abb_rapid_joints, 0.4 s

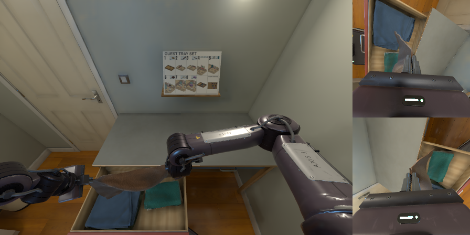R joints 80 16 -98 116 -83 -44 81, 413 13 1097, 49 10 -87, -82 -28 -50, 4. L joints 13 118 -51 140 -28 -20 41, 324 383 1101, 37 6 -93, 90 22 38, 3. Torso joints 937. Base. Head 0 43. Camera 138 3 1654, 73 0 -68, 0 -100 0
T_ROB_R: MoveAbsJ [79.9,16.3,-98.2,115.8,-83.0,-43.8,81.2], vmax, fine, tool0;
T_ROB_R: g_MoveTo 3.9;
T_ROB_L: MoveAbsJ [12.8,118.3,-50.9,140.2,-27.9,-20.2,41.0], vmax, fine, tool0;
T_ROB_L: g_MoveTo 2.7;
Set_torso [937.3];
Set_base [0.0,0.0,0.0];
Set_head [0.1,43.0];

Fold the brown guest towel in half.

T_ROB_R: MoveAbsJ [83.1,19.9,-101.2,117.7,-79.1,-42.3,81.1], vmax, fine, tool0;
T_ROB_R: g_MoveTo 0.0;
T_ROB_L: MoveAbsJ [12.0,114.3,-47.9,140.1,-29.7,-23.3,40.8], vmax, fine, tool0;
T_ROB_L: g_MoveTo 0.0;
Set_torso [938.1];
Set_base [0.1,-0.2,0.0];
